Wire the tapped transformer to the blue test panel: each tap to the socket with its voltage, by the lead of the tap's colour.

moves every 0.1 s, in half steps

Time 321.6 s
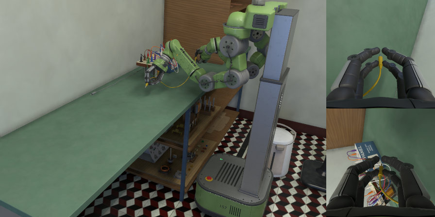C526 R564649747472558577515582444003t518491646i518510647m482511647r482489647e642657715 L485663664447572455421439495003t518510647i518491646m482489647r482511647e569653646

Rm500470482 Lm500522488 B500488500
Rr500531482 Lr500477489
hold
Lr500477488
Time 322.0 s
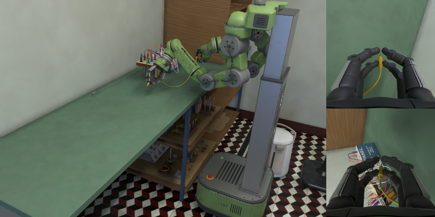C526 R565649749472557577516582445003t518491646i518510647m482511647r482489647e643657718 L486663666447573456421439495003t518510647i518491646m482490647r482511647e570653649

Rr500532482 Lm500523488
Rm500469482 Lr500476488
hold
hold
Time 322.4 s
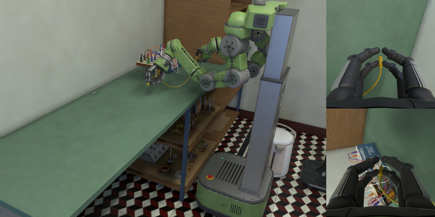C526 R565649749472557577515582445003t518491646i518510647m482510647r482489647e644657718 L486663666447572456421439495003t518510647i518491646m482489647r482511647e570653649

Lr500476488
Rr500532481
Rm500469481 Lr500475487
hold
Rr500533481 Lm500524487
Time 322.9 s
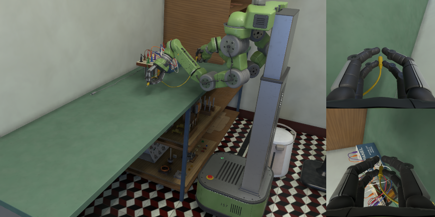C526 R565649749472557577516582445003t518491646i518510647m482511647r482489647e644657718 L486663666447572456421439495003t518510647i518491646m482489647r482511647e570653649

R497486521509498500500 L499476508506494501500
R493466556524494500500m500468481 L492444523518486499500r500474487
R488452580533492499500 L485422533524482500500
R487448588538490499500 L485422535528482501500
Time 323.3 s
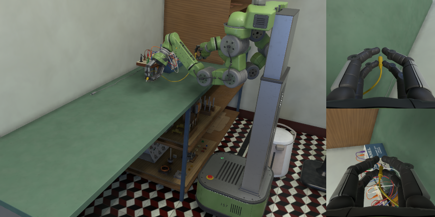C526 R563644759470547583518588457003t518491646i518510647m482511647r482489647e643660717 L484654670451577459421441483003t518510647i518491646m482489647r482511647e565646653

R486448586537492501500 L488436532529488504500e472448518
R488450582534494502500 L491450531532494507500m500525487r500474486e485466504
R484456570523498503500e484506497 L491464529533500510500e489490500
R480468555506506507500r500533480e487496499 L491470529532504512500r500473486e488512501
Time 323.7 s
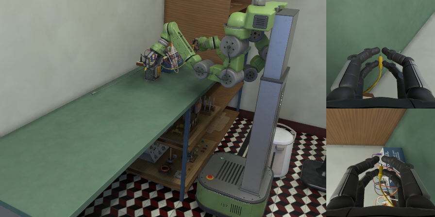C526 R560634776466528590519595477003t518491646i518510647m482511647r482489647e642663716 L481644678450582474425443466003t518510647i518491646m482489647r482511647e561639655

R475478541491514511500m500468480r500534480 L491472529533506515500
R473488532481518513500 L491476529534506513500
R472490525476520515500 L490476528534504513500
R472492525473522516500m500467480e413484518 L489474530532504512500e491512500
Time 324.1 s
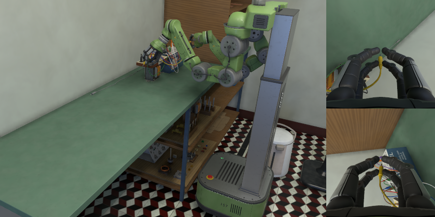C526 R554631784474536590507593465003t518491646i518510647m482511647r482489647e629658718 L479638685441581495429446455003t518510647i518491646m482489647r482511647e558643656

R472492523473522516500 L491476529531506514500m500526486r500472485
R472492523473520516500 L491474529533506515500
R474490524473520516500 L493474532533504515500
R472492525473520516500 L492476534532504512500
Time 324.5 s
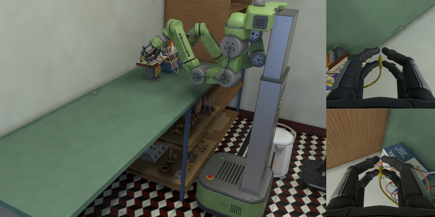C526 R549630789483550585490585448003t518491646i518510647m482511647r482489647e613652723 L476633692434574515432451445003t518510647i518491646m482489647r482511647e557647655

R472490525473520516500 L495478537531502509500
R472490525471520516500 L498478543526500505500r500471485
R472490525471522516500 L509480559521494498500
R473490525473522516500 L520482572513486490500e489474550
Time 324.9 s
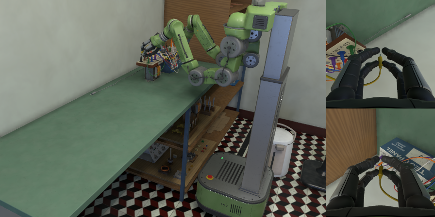C526 R542629794489565575472571435003t518491646i518510647m482511647r482489647e601642730 L476629702432567528435460436003t518510647i518491646m482489647r482511647e555649658

R473492525473520516500 L528486585506480481500e490460568
R473492525473520516500m500466479 L532486591504478476500m500527485r500471484
R472492525473520516500 L533488593502478475500
R472492525473520516500 L534490592502478475500
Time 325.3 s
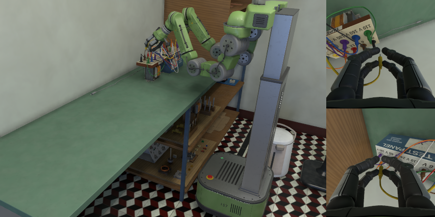C526 R536628800492578563454553429003t518491646i518510647m482510647r482489647e593632737 L482627720439577520440472425003t518510647i518491646m482489647r482511647e553638672

R472488525473520516500r500534479 L532486591503476473500
R472488525473520516500 L532486591503476473500
R474490524473522516500 L532486591502478475500r500470483
R477490523473522516500e485450539 L532488591502478475500m500528485e495458537
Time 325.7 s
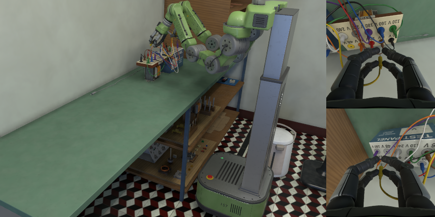C526 R530627805491588547438532429003t518491646i518510647m482510647r482489647e586621746 L488625740452587511450483415003t518510647i518491646m482489647r482511647e552622686

R483494519475522517500 L530488590504478476500
R492498512477522518500 L526488590505478474500
R505508504477524516500 L522498580506480476500
R511512500478524514500e518486514 L514516567508482482500e490466522
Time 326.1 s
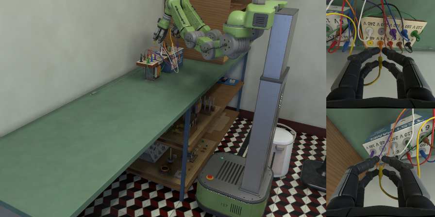C526 R527627808488594533424512437003t518491646i518510647m482510647r482489647e586615753 L494624759467594506462493408003t518510647i518491646m482489647r482511647e550605699

R512522497482522512500e521494507 L505536548509486489500
R511532496487516510500 L497550527510490493500m500529484
R508528497493510506500 L494544513r500469482
R503514497497504503500e505508502 L495524502504498500500
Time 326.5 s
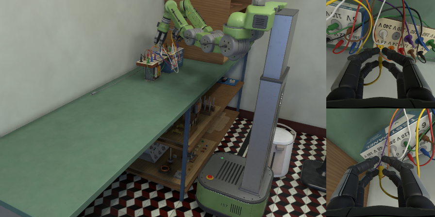C526 R529633808485596525416501446003t518491646i518510647m482510647r482489647e590617754 L495633767472596508470499405003t518510647i518491646m482489647r482511647e549604701

hold
hold
hold
hold
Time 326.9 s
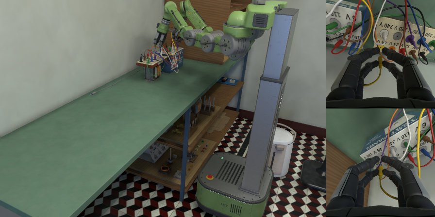C526 R529634808484596524416500446003t518491646i518510647m482510647r482489647e590616754 L494633767472596508470500405003t518510647i518491646m482489647r482511647e549605701

R502496496
R500494496 L500500491m500530483
Rm500466478 Lr500469481
hold
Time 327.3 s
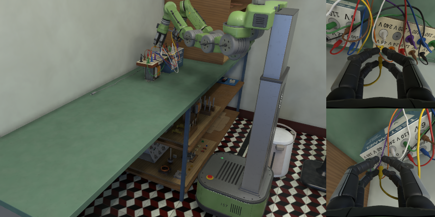C526 R529633808484596524416500446003t518491646i518510647m482510647r482489647e590616754 L494634766472596509470500405003t518510647i518491646m482489647r482510647e549606701

Lr500468481
hold
R501502498 L502500496
R501516498503500497500 L502514496499500502500
R499534497507500494500e498520490 L499530497
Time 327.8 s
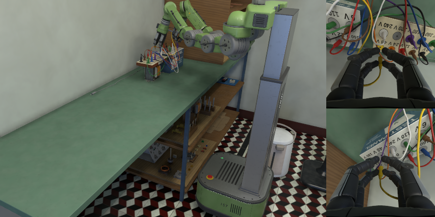C526 R529634808485596525416501446003t518491646i518510647m482510647r482489647e590617753 L494635767472596508470499405003t518510647i518491646m482489647r482510647e549606701

R497544497508500492500e500522485 L499538497497500503500m500531482
R497544497507500494500e498528490 L496536498e501508503
R499530497506500496500 L499528497
R502518496 L502518496r500468481
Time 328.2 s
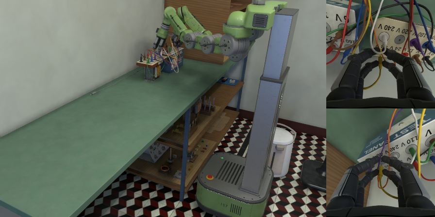C526 R528643808489595530416507446003t518491646i518510647m482510647r482489647e590622751 L493642767471595506470497405003t518510647i518491646m482489647r482510647e549609701

R502510496500500500500 L502510495
R502508496 L501506494
R500506500 L500504496
R499504502 L497504497
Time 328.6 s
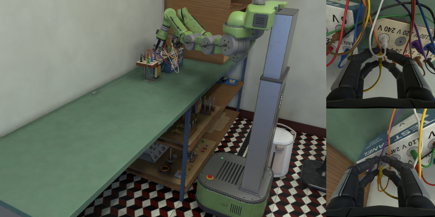C526 R528645808489595530416507446003t518491646i518510647m482510647r482489647e590624751 L493644767470595507470497405003t518510647i518491646m482489647r482510647e549611700

R500502500 L499504497m500532481
R501504498 L499504497r500467480
R502504496 L502504496
R502504496 L502504495
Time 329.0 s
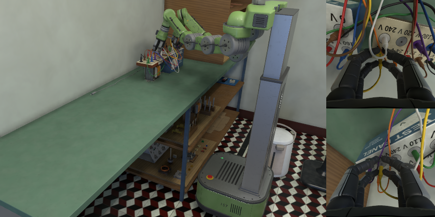C526 R528646809489595530416507446003t518491646i518510647m482510647r482489647e590624751 L492645767470595507470498405003t518510647i518491646m482489647r482510647e549611700

hold
hold
L502502496
R502502496 Lm500533481
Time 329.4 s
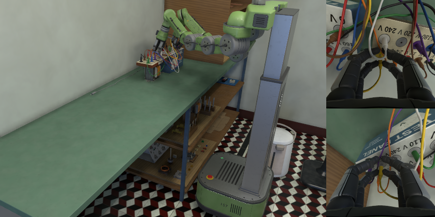C526 R528646809489595530416507446003t518491646i518510647m482510647r482490647e590625751 L493645767470595507470498405003t518510647i518491646m482489647r482510647e549612700

hold
hold
Lm500533480
R501504498 L502504496
R502508496 L502508496
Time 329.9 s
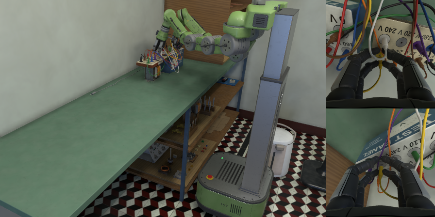C526 R528646808489595530416507446003t518491646i518510647m482510647r482490647e590625751 L493645767470595507470498405003t518510647i518491646m482489647r482510647e549612700

R500512496 L502512496r500466480
R500516496 L502516496
R499516497 L502516496
Rm500466479
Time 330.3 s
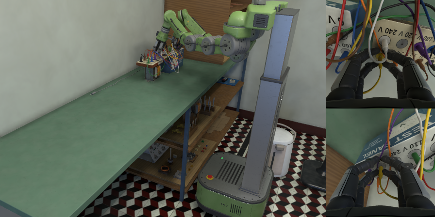C526 R528648808488595530416507446003t518491646i518510647m482510646r482490646e590626750 L493647767470595507470498405003t518510647i518491646m482489647r482510647e550613700

Rt500504500i500495500m500488495r500512495 Lt500495500i500504500m500512495r500488495
R501508498m500496499r500504499 L502506496m500504499r500496499
R501506498t500504501i500494500m500499500r500501500 L502504496t500495500m500502500r500498500
R501504498t500505500i500494500m500499500r500501500 Lt500494500i500505500m500501500r500499500
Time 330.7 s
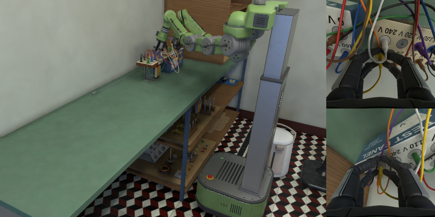C526 R528648808488595530416507446000t518493647i518507647m482512647r482488647e590626751 L493647767470595507470498405000t518507647i518493647m482488647r482512647e550613700

Rt500494500i500507499m500501500r500499500 L501502498t500507499i500494500m500500499r500501499
Rt500491499i500511498m500504499r500497499 L502500496500500500500t500512499i500489500m500497499r500504499
Rt500490499i500512498m500504499r500497499 Lt500512498i500489499m500497499r500504499
Rt500495499i500511499m500504499r500497499 Lt500505500i500494500m500497499r500504499
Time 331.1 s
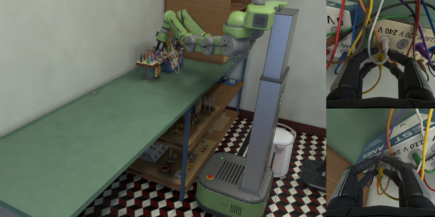C526 R528648808489595529416507446011t518486647i518512645m482514646r482486646e591626751 L493648767470595507470497405014t518516646i518486647m482486646r482514646e550613700

Rt500499500i500509501r500497500 Li500499500m500498500
Lt500498500r500502500
L502498496m500500501
Ri500503502 Lt500499500
Rm500500501 Lm500501500r500500501
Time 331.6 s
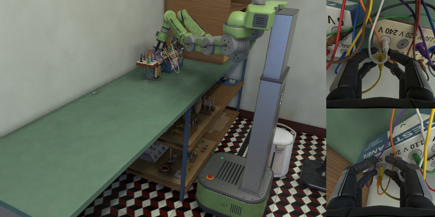C526 R528648808489595529416507446017t518485647i518518645m482516646r482484646e591626751 L493647767470595507470497405015t518515646i518485647m482484647r482517646e550613700

Ri500502503r500500501 Lr500499501
Ri500502502
R501486498499500502500i500501502m500499500 L500488496501500498500
R499458502492500508500m500499500r500501500 L499464497503500497500
R499446502491500511500i500499501 L497456497503500497500
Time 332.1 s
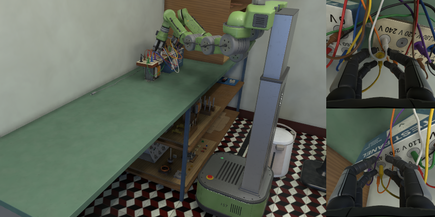C526 R528645808487595527416504446018t518485647i518518647m482516647r482484647e590624752 L493645767471595508470499405015t518515647i518485647m482485647r482515647e549611700

R500464500i500497499 L500472496
L502492495501500498500
R502498496
hold
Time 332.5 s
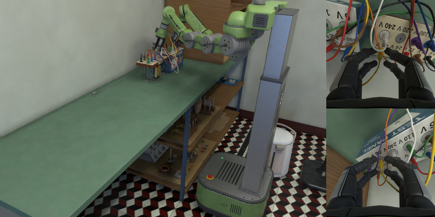C526 R528641809484596525416500446015t518485647i518516647m482515647r482484647e590621753 L492641767472596509470500405015t518515647i518485647m482485647r482515647e548608700

hold
Rt500505500i500495500m500495500r500505500 Lt500495500i500505500m500505500r500495500
hold
Rt500505500i500495500m500495500r500505500 Lt500495500i500505500m500505500r500495500
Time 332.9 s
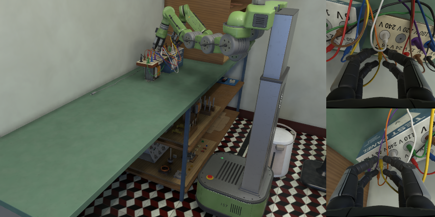C526 R528641809484596525416500446007t518489647i518512647m482512647r482488647e591621753 L492641767472596509470500405007t518511647i518488647m482488647r482512647e548608700

Rt500505500i500495500m500494500r500506500 Lt500495500i500505500m500505500r500494500
Rt500505500i500495500m500494500r500506500 Lt500495500i500505500m500505500r500495500
Rt500505500i500495500m500494500r500506500 Lt500495500i500505500m500505500r500494500
Rt500505500i500495500m500494500r500506500 Lt500495500i500506500m500506500r500494500
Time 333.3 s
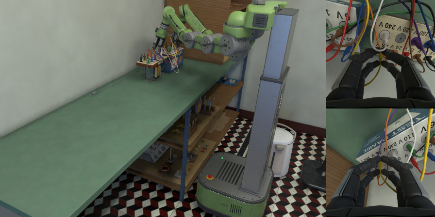C526 R528641809484595525416500446000t518494647i518508647m482508648r482491648e590621753 L492641767472596509470500405000t518506647i518492647m482491648r482508648e548608700

Rt500506500i500494500m500493499r500508499 Lt500495500i500506500m500507499r500493499
Ri500493499m500496498r500504498 Lt500494500i500507499m500505499r500494499
Rt500503498i500496498m500494497r500507497 Lt500494497i500510495m500511495r500488495
R501502498498500499500t500513493i500481490m500478490r500522490 Lt500480488i500529482m500531482r500469482
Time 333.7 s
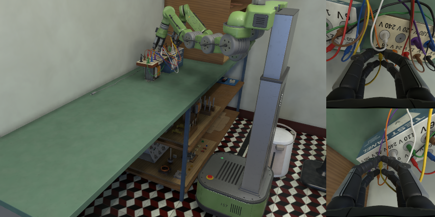C526 R528640809484595525416500446000t518495648i518508649m482508648r482491648e590621753 L492641767472596509470500405000t518505648i518493649m482491649r482508649e548608700

Rt500527482i500462473m500460473r500541473 Lt500466475i500547462m500548462r500451461
R501502498t500539469i500449452m500446450r500554450 L502504496t500458463i500554442m500557441r500443440
R501504498t500541464i500446444m500444441r500557441 L503504497t500459464
R501506498r500556441 L503508497t500461468i500553447m500555446r500445445
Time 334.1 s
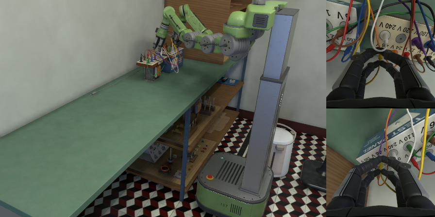C526 R528641809484596525416500446000t518498646i518507647m482505647r482495647e590621753 L492641768472596509470500405000t518502646i518494647m482494647r482504646e548608700

R502512496t500539466i500447445m500445443r500555443 L502512496m500553448r500448448
R502518496t500538467m500447445r500553445 L501518494t501462468i500554446m500553446r500449447
R501522498t500539466i500446444r500553444 L500524496t501461467i500554444m500553445r500448446
R498526499m500447444 L499528497i500555443m500554444r500448445
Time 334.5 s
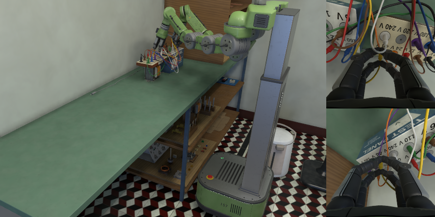C526 R528641808483595526416500446000t518499645i518507647m482505647r482495647e591622753 L493642767471595510470501405000t519502646i518494647m482494647r482504646e549609700

R497532501 L499534497t500461466r500448444
R497536503 L499538497
R497540501m500447445 L499536497
R497542501 L501540498
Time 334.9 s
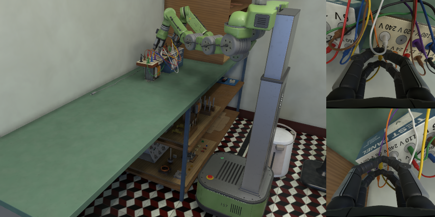C526 R528643808482595527416500446000t518499645i518507647m482505646r482495647e591624753 L492643767470595511470501405000t518502645i518494647m482494647r482504646e549611700

Lm500554444
hold
hold
hold
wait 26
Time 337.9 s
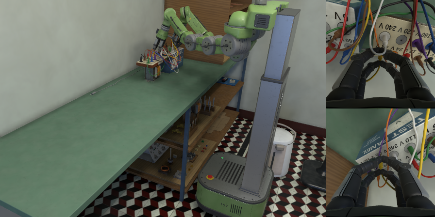C526 R528643808482595527416500446000t518499645i518507647m482505646r482495647e591625753 L493643767469595511470501405000t518502645i518494647m482494647r482504646e549612700

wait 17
R499526502 L500528500
R499516502 L500520500
R500508500 L501512498
R500504500t500538467i500446445m500447446r500553445 L501506498t500461467i500554444m500553445r500448445
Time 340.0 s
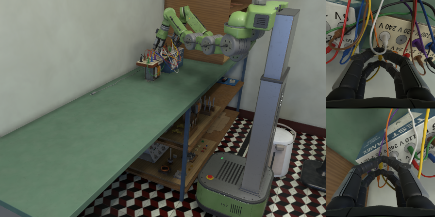C526 R528642808483595526416500446000t518499645i518507647m482505646r482495647e591624753 L492643767471595510470500405000t518502645i518494647m482494647r482504646e549610700

R500502500t500529478i500455462m500456463r500544462 Lt500471478i500545461m500544462r500457463
Rt500506494i500482488m500483489r500517489 L502506496t500493494i500519488m500517488r500484489
Rt500489501i500505499m500507499r500493499 Lt500511500i500494498m500493498r500508499
Rt500488501i500509500m500511500r500489500 Lt500512501i500491500m500490500r500512500
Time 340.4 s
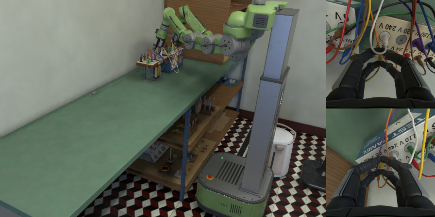C526 R528643809484596525416500446000t518494645i518506646m482506646r482494646e591623753 L492643767472596509470500405000t518506645i518494646m482494646r482505645e549610700

Rm500512500r500488500 Li500490501m500489501r500514501
Rm500510501r500490501 Li500493501m500491501r500512501
Rt500498500m500503500 Lm500497500r500505501
R502494495m500501501 L502494495t500503500i500497500m500498500r500505501
